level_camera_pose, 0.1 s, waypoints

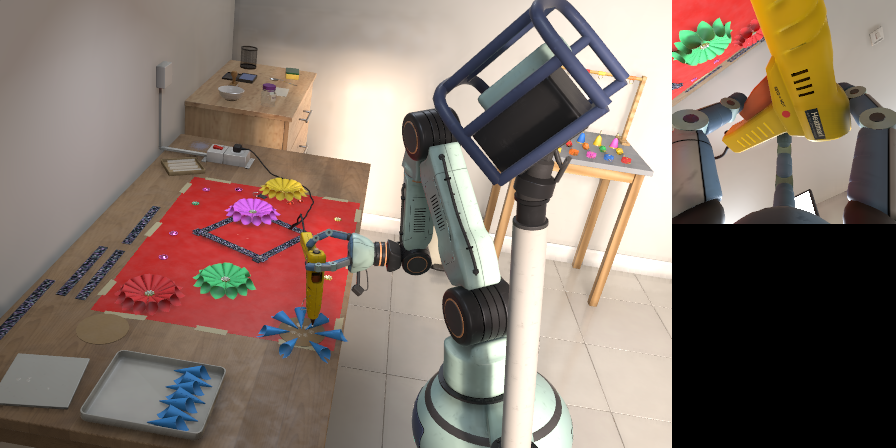R 40 784 1382, -100 6 -4, -3 -88 -48, 75, tips 0 -54 147, 61 31 147, -12 8 145. Base. Camera 1722, 6 45 89, 99 -13 0
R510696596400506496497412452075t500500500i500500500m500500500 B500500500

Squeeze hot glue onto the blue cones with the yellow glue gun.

R510694595400506495498412452060t499511500i497499501m502492497
